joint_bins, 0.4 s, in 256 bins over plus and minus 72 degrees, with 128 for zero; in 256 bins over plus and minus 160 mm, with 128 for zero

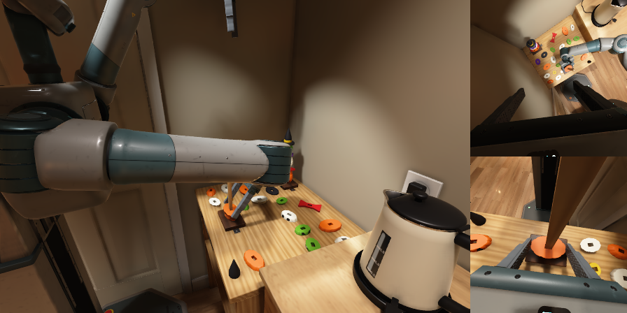R joints 79 9 -104 72 -62 87 -117, 506 9 61, -59 4 -81, 7 100 0, 90. L joints 152 -16 146 48 33 109 139, 612 181 713, 6 -3 -100, -48 -88 0, 128. Torso joints 712. Base. Camera 253 -659 577, 36 85 -38, 92 -40 -3

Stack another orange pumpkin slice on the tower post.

128 128 128 128 127 127 128 208 128 128 128 128 128 128 128 255 128 128 128 128
